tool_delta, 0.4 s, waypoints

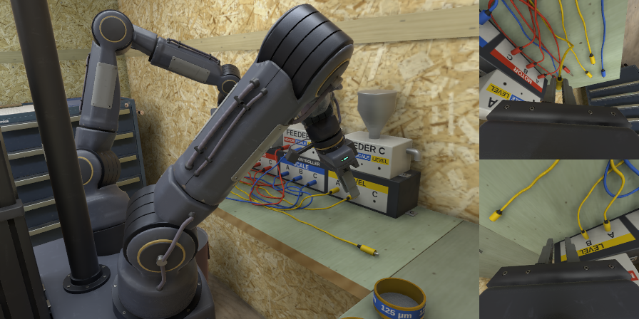R 244 318 752, 43 90 8, -16 -1 99, 22. L -43 273 1070, -4 91 42, -99 1 -11, 11. Base. Camera 1180, -1 30 96, 100 5 0

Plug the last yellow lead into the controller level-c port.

R514438498524501550500 L596422426523501550489 B500500500
